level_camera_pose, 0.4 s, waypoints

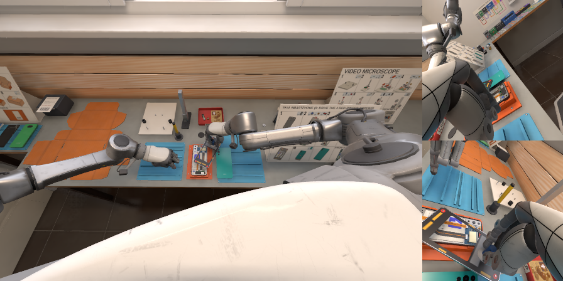R 11 661 371, -6 100 -1, -90 -5 44, 4, tips 17 38 133, 25 58 135, 6 59 134, -11 40 67. L -169 664 245, 31 95 -1, -95 31 1, 0, tips 23 -48 87, 19 -51 134, 6 -47 80, -11 -44 71. Base. Head -18 60. Camera 746, 0 87 50, 100 0 0
R503665343494600499410495544004t500500500i500500500m500500500r500500500 L458666311531595499405531501000t500500500i500500500m500500500r500500500 B500500500 E500500

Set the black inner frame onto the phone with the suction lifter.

R491666338494600495401495511000t500515494i498491496m500494497r499501499 Li500499500 E501500
